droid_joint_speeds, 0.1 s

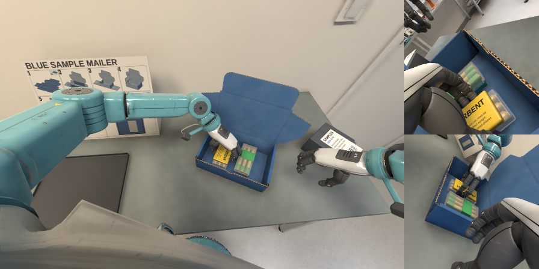R joints 26 51 -23 121 73 -75 -24, 405 -211 131, 0 0 -100, 43 90 0, 42, tips 15 18 124, 21 75 125, 4 75 126. L joints 69 29 -87 86 94 -50 -50, 448 44 35, 0 0 -100, 9 100 0, 50, tips 15 -14 124, 21 -78 125, 4 -79 125. Torso joints 312. Base. Head 18 54. Camera 136 23 578, 56 18 -81, 31 -95 0

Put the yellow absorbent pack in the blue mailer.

[0.00, 0.00, 0.00, 0.00, 0.00, 0.00, 0.00, 0.56, 0.000, 0.000, 0.000, 0.000, 0.000, 0.000, 0.000, 0.000, 0.000, 0.00, 0.00, 0.00, 0.00, 0.00, 0.00, 0.00, 0.64, 0.009, 0.042, 0.010, -0.006, -0.033, 0.009, 0.008, -0.011, 0.012, 0.000, 0.000, 0.000, 0.00, 0.00, 0.00]
